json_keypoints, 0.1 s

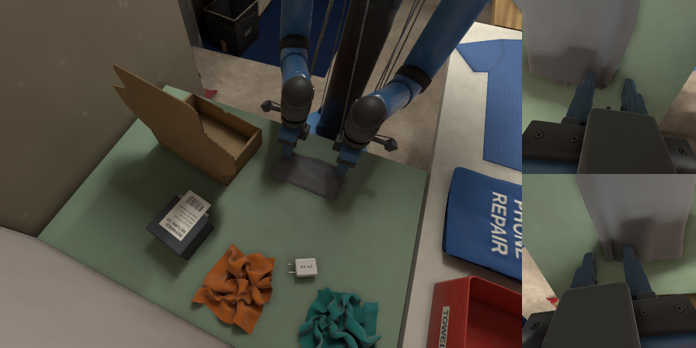R 457 -58 28, 5 1 -100, 100 4 5, 36. L 448 108 28, 5 1 -100, -100 -4 -5, 36. Base. Camera 889 78 702, -41 -23 -88, -45 89 -2
{"right": {"points": [451.1, -58.3, 147.4, 428.8, -58.9, 26.2, 484.4, -56.4, 28.8]}, "left": {"points": [441.7, 107.4, 147.7, 419.6, 106.9, 26.5, 475.8, 109.4, 29.3]}, "base": [0.0, 0.0, 0.000]}

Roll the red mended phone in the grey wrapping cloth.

{"right": {"points": [445.6, -57.7, 147.6, 423.6, -59.2, 26.4, 479.3, -56.7, 29.1]}, "left": {"points": [437.7, 106.9, 147.8, 414.3, 106.4, 26.5, 473.0, 108.9, 29.4]}, "base": [0.0, -0.1, 0.000]}
